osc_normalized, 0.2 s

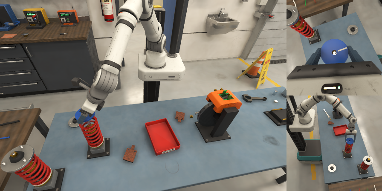R 601 -356 1052, -6 -57 -82, -99 11 0, 81. Base. Camera 1017 -105 1528, -74 1 -67, 1 100 1

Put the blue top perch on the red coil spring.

[-0.001, 0.002, -0.034, 0.000, 0.000, 0.000, -0.27, 0.000, 0.000, 0.000]
